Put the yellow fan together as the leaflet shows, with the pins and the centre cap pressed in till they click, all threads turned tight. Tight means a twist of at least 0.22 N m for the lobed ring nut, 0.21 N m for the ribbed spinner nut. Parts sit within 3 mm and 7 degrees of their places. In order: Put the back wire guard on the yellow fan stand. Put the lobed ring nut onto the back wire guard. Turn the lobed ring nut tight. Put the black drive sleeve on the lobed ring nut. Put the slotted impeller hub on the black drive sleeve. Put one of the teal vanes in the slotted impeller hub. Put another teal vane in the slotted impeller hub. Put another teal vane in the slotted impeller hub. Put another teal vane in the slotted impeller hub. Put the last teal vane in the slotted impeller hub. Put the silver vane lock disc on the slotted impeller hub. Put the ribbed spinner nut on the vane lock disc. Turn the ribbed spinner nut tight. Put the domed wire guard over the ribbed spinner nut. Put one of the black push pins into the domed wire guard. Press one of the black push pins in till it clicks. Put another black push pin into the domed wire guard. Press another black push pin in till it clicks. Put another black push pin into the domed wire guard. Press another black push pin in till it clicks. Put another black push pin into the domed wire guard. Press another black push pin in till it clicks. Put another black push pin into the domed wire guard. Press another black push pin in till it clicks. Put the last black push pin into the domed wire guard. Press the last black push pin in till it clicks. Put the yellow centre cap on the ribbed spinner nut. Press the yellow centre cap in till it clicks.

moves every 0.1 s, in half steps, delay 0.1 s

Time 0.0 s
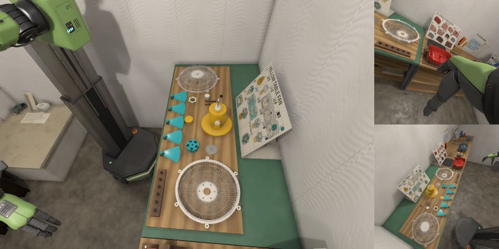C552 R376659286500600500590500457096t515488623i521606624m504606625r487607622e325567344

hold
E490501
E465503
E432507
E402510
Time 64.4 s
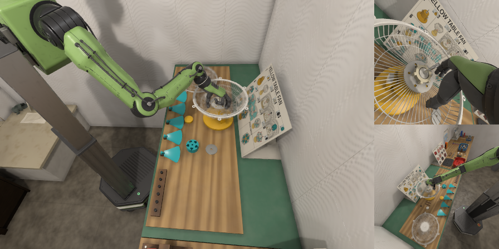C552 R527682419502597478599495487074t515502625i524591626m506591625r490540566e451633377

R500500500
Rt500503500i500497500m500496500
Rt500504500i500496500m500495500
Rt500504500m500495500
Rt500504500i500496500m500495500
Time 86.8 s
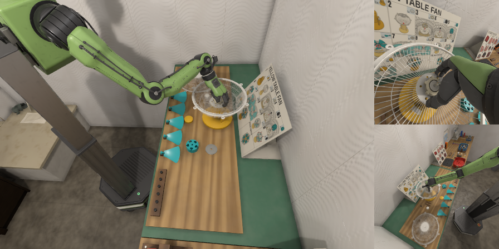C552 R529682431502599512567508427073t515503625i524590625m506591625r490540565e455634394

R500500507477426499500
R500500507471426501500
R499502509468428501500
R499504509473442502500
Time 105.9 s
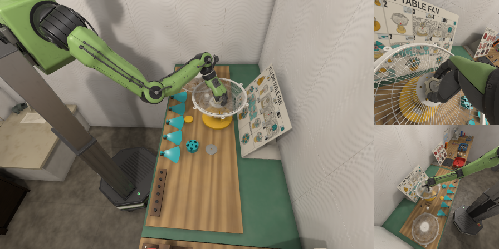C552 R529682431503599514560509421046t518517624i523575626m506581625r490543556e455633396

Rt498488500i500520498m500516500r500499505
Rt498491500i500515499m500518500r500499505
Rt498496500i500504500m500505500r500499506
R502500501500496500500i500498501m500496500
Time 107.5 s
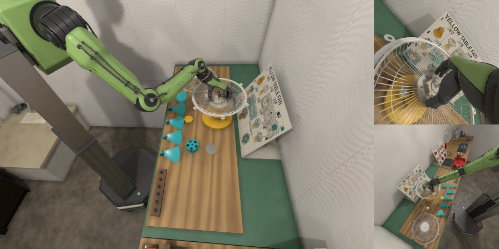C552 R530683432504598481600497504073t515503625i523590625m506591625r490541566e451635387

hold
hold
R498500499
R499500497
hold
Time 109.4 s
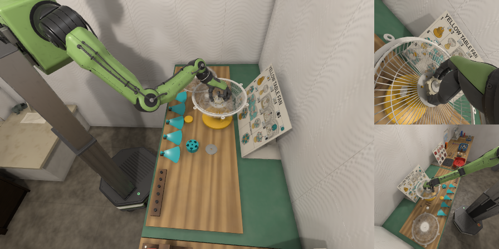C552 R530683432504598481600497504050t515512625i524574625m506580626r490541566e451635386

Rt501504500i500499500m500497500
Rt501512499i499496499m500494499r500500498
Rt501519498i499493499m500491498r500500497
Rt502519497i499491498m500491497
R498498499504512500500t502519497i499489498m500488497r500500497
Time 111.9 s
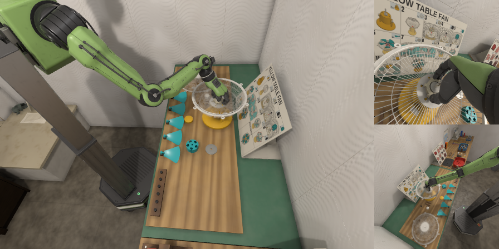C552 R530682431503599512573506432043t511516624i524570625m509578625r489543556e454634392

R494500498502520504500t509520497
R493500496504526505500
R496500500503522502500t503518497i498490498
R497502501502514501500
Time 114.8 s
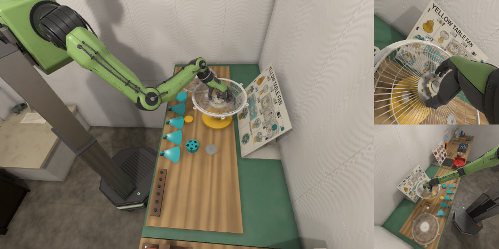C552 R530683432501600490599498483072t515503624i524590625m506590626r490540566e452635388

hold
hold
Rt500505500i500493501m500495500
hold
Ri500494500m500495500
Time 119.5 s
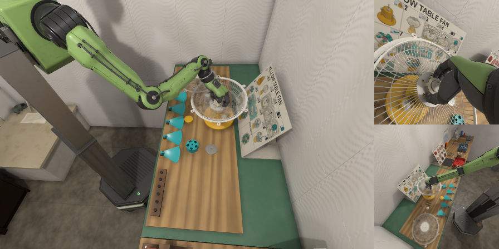C552 R529680424501600501579499439047t518512624i526570626m507577625r489543556e454633387

R488512474499516502500
R489514476498512503500
R489518476t500539490i496481494
R490522479
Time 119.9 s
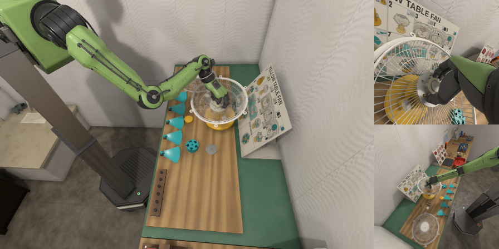C552 R529680422502600502572500430047t518511624i526570625m507577625r489543556e455633387

R490524479
R488524478
hold
R487524480497502505500
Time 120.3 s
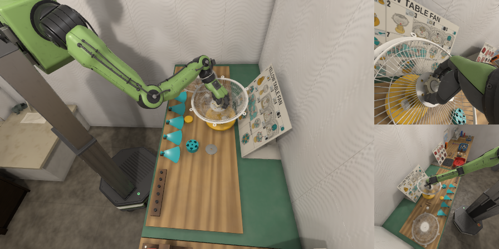C552 R529680422503600502571500430047t523511624i526570625m507576625r489543556e455632387

hold
hold
R489516484
R491510487
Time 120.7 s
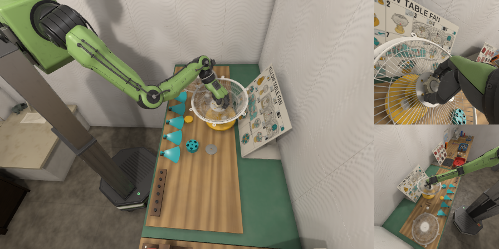C552 R529680422503600503571500430047t524510624i526570625m507575625r489543556e455633387

R495504490
R494496491
R494490491
R493484493
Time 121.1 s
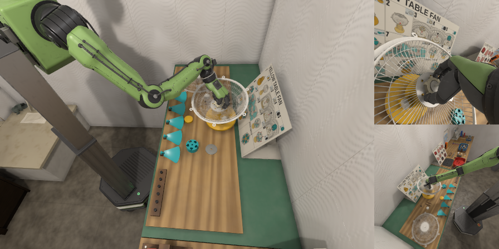C552 R530680422501600502571501429047t524511624i526570625m506575625r489543556e455632388

R494480491497500501500
R494478491496500500500t497539490
R493476493
R494476494
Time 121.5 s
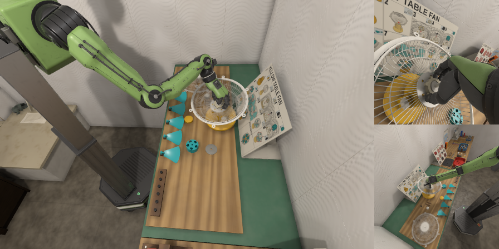C552 R529679421500600500571500429047t521511624i526570625m506576626r489543556e455632388

R495476497498500499500
R494490498t499528490i497484496m499484495
Rt499512496i498489498m500490498
Rt496484507i501508504m501507506r501497510
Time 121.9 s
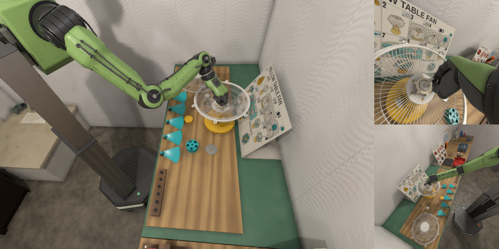C552 R528676420500600499571499429000t519545617i523554621m506558619r489543556e456631387

Rt497488507i501503503m501506507
Rt498491505i501501502m500504505
Rt500501502m500497501
Rt500505501i500495500m500495500
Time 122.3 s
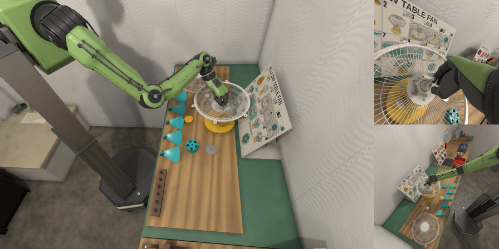C552 R529676420500600499571499429010t515534624i524557625m506560625r490540565e456631387

Ri500495500m500495500
Rt500505500m500495500
Rt500495500i500507500m500505500
Rt500486500i500516500m500515500
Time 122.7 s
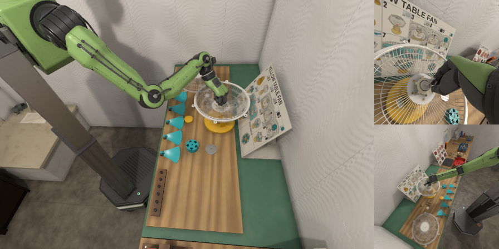C552 R529676420500600499571499429000t515539625i524552625m506554625r490540566e456631387

Rt500477500i501524500m500523500
Rt500473500i500527500m500526500
Rt500475500i500525500m500524500
hold
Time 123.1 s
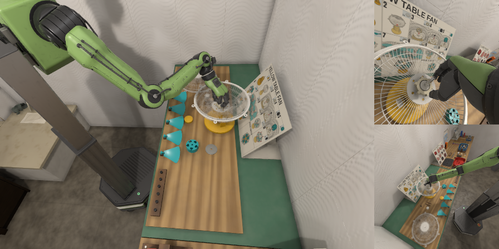C552 R528676420500600499571499429041t515519625i524575626m506576626r490540566e456631387

hold
hold
R500500500500498500500i500501500
R502500504500494500500
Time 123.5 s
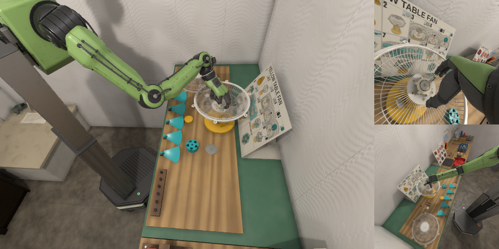C552 R528676420500600499571499429073t515502625i524591626m506591625r490540566e456631387

R506500506499488502500
R508502510496480502500
R510502511496474502500
R509504513494470501500
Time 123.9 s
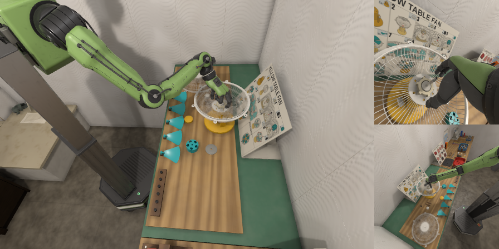C552 R529676421499600498575499434074t515502625i524591626m506591625r490540566e456631387

R510504511493468503500
R508504510491468504500
R505506508491468504500
R501508506490470501500
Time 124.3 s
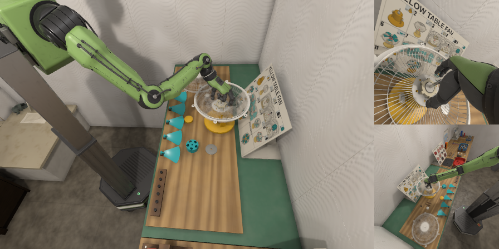C552 R532677423498600492589498455074t515502625i524591626m506591625r490540566e456632387

R500510504490472501500
R499510502492474502500
R499514502494480501500
R499520502498488499500
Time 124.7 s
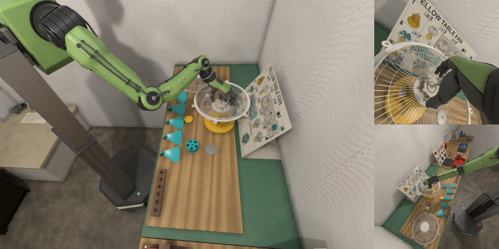C552 R532679424500599484597496475074t515502625i524591626m506591625r490540566e454632385

R499522502
R500514500502500501500
hold
hold
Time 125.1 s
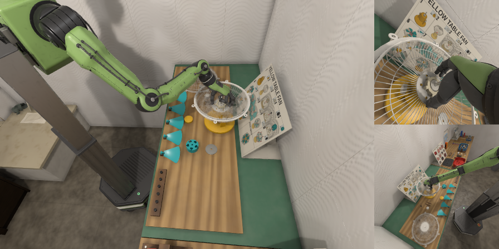C552 R532683424500599484598497480074t515502625i524591626m506591625r490540566e453633385

Rt500498500m500499500
Rt500502500i500496500m500495500
hold
Ri500496500m500495500
Rt500502500i500496500m500495500
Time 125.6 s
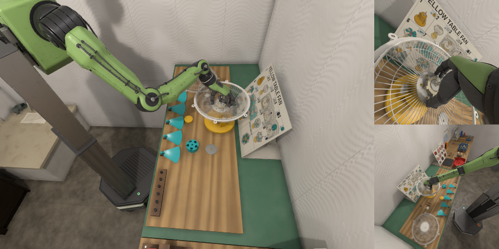C552 R532683424500599484598497480069t515503625i524588626m506587625r490540566e453633385

Rt500502500i500496500m500495500
Ri500496500m500495500
Rt500502500i500495500m500495500
Rt500502500i500495500m500495500
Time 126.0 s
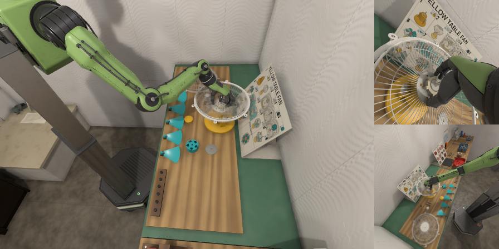C552 R532683424500599484598497480062t515505625i524583626m506581626r490540566e453633385

Rt500502500i500495500m500495500
Rt500503500i500500499m500495500
Ri500501500m500495500
Rt500503500i500501500m500495500
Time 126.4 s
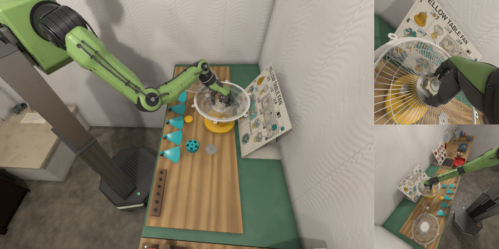C552 R532683424500599484598497480055t515508625i524581625m506575626r490540566e453633385

Rt500503499m500499499
Rt500503499m500500499
Rt500505500
Ri500498500m500497500
Rt500512499i499494499m500493498r500500498
Rt501519497i499490499m500489497r500500497
R500500500508514498500t501520497i499490499m500488497
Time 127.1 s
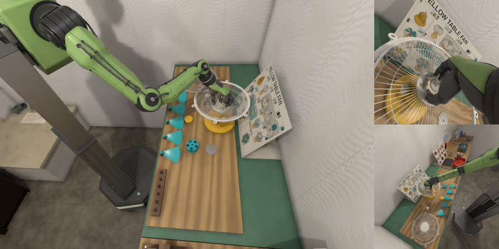C552 R532683424500599484598497480050t515512624i524581625m506574625r490540565e453633385

R502500497517538496500t501521497i499489499m500488497r500500497
R502500494521554497500m499487497r500500497
R497500493522560495500t500519497i499490499
R496500495519554496500r500500497
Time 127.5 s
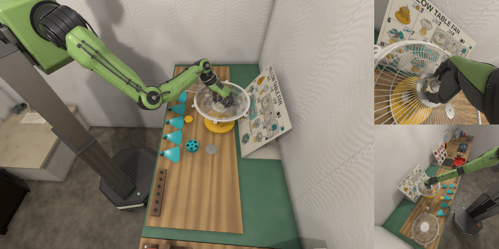C552 R532683424499600496588499453043t516517624i524578625m506572625r490540561e454633387

R498502496513542499500m500489497
R497500498507526500500r500501497
hold
hold
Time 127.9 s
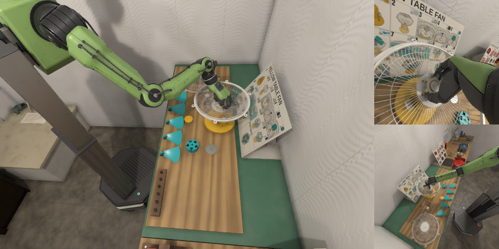C552 R532683423502600505573502431043t516516625i524577625m506571625r490541558e456632390

R497500501502504501500m500490498r500501499
R497500498504522500500
R497500498509542501500
R496498500508542503500r499501499
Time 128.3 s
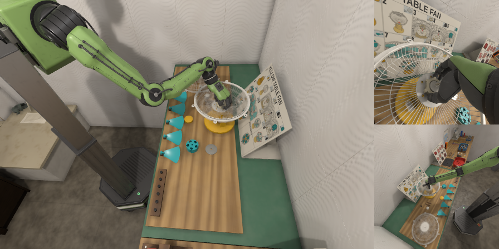C552 R532683423502600507565504424043t517516625i525577625m506571625r490542557e456632391

R496498500505532503500
R497500501503518502500t499522496m500492498
hold
hold
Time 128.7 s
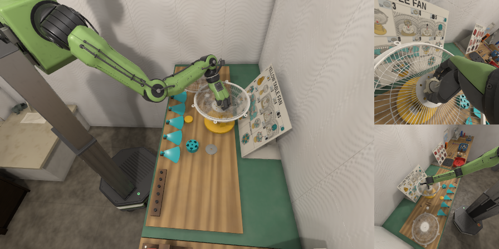C552 R532683423503599510548507413043t517515625i525576625m506570625r489543556e458631396

R497500501502514504500
R497498501502528504500
R497498501502528504500
R497500501502520504500
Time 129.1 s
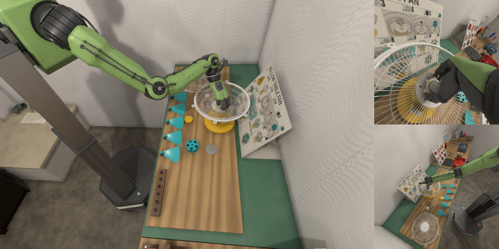C552 R532683423503599510536509407042t517516625i525576625m506570625r489543556e459630398

R497500501501510503500
hold
R497502501500500500500
hold
Rt500515497i498493499m500493498
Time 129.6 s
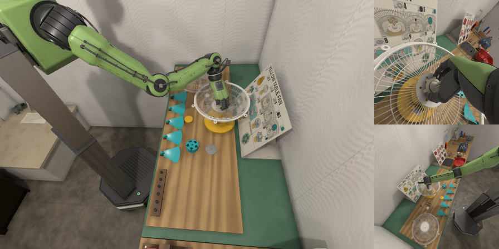C552 R532682423502599511529510405042t516517625i525577625m506571625r489543556e461629401

Rt500505500i499498500m500497500
Rt500499500i500501500m500501500
Rt500498500i500502500m500502500
Rt500497500i500503500m500503500
Rt499496500i500504500m500504500
Rt498488500i500511500m500515500r500498504
Rt498484499i500511500m500516500r501497506
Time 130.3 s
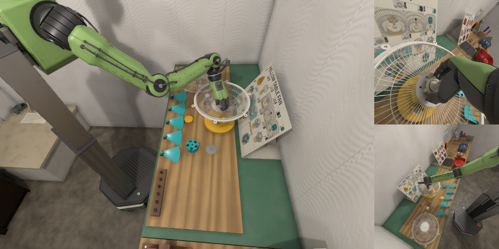C552 R532683423502599511529510405050t517513625i525581626m506575626r489543556e460629401

Rt498487499i499507500r501497507
Rt499497499m500509499r501499506
R501500498500494500500t500502500
R502500501498464496500m500503500r500501503
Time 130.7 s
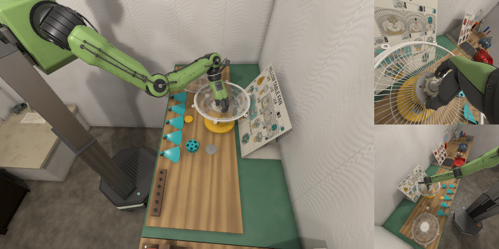C552 R531683423502599511530510405075t515501624i524591626m506591625r490539564e460629401

R502498504493432493500t500502500m500499500
R501496503488414497500
R501498506480412501500m500498500
R502500508473412504500
